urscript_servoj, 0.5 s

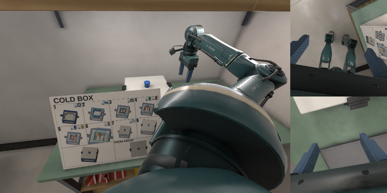R joints 93 118 -74 94 -91 109 -64, 166 -651 1031, -1 -1 -100, 62 -78 0, 80. L joints 114 22 -77 75 108 -115 60, 469 103 1190, 0 0 -100, 0 -100 0, 110. Torso joints 368. Base. Head -59 38. Camera 74 -74 1309, 41 -68 -61, -86 -51 0
servoj([1.6149, 2.0675, -1.2829, 1.6352, -1.5871, 1.9014, -1.1135]) # right
rq_move(70) # right
servoj([1.9814, 0.3815, -1.3513, 1.3173, 1.8767, -2.0116, 1.0480]) # left
rq_move(0) # left
set_torso([0.368])
set_base([0.000, 0.000, 0.0000])
set_head([-1.0308, 0.6596])

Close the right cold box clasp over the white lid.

halt
